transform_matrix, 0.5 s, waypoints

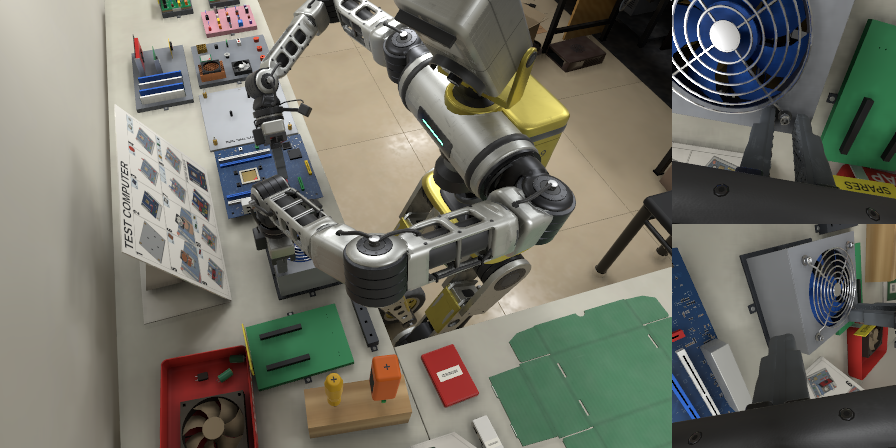R 349 -218 143, 7 70 -71, 7 70 71, 0. L 427 -15 105, 3 3 -100, 10 99 4, 17. Base. Camera 536 562 996, -23 -56 -80, -92 39 -1
right matrix: -0.995 0.075 0.073 0.349 0.104 0.702 0.704 -0.218 0.001 0.708 -0.706 0.143; gripper: 0.000
left matrix: -0.994 0.103 0.028 0.427 0.104 0.994 0.035 -0.015 -0.024 0.037 -0.999 0.105; gripper: 0.017
base: 0.000 0.000 0.000

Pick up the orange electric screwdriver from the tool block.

right matrix: -0.995 0.075 0.073 0.349 0.104 0.702 0.704 -0.218 0.002 0.708 -0.706 0.143
left matrix: -0.994 0.102 0.029 0.426 0.103 0.994 0.035 -0.007 -0.026 0.038 -0.999 0.124; gripper: 0.016
